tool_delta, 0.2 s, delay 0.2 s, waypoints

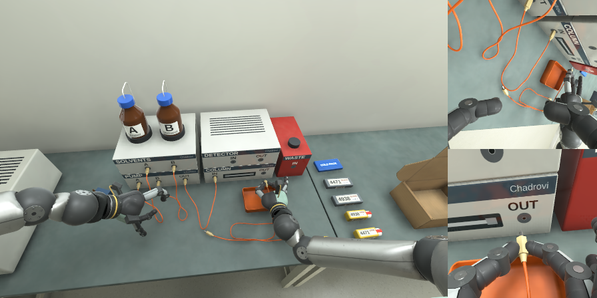R 173 736 460, -7 42 91, 100 1 7, 4, tips 0 -11 144, 23 80 145, 0 10 146, -23 79 145. L -198 617 309, 55 74 39, 60 -68 42, 40, tips 0 30 129, 23 -101 130, 0 -28 131, -23 -102 129. Base. Camera 798, 0 75 66, 100 0 0

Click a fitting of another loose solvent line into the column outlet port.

R497504525499500500496t500534475i500500500m500451457r500500500 L500500500500500500501t500500500i500497498m500500500r500501501 B500500500
